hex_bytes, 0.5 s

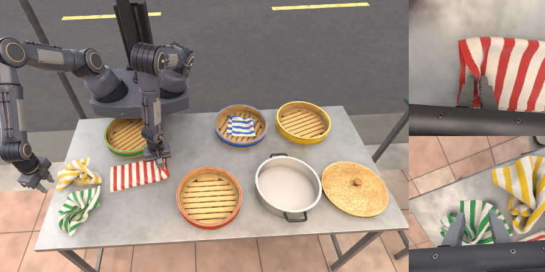R -635 915 548, -1 100 1, 21 -1 98, 36. L -226 1031 715, 0 100 -1, -97 0 -23, 8. Base. Camera 1796, -2 76 65, 100 2 0

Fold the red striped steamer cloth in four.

800800800800800800AB28097E481A800800800C99800800800
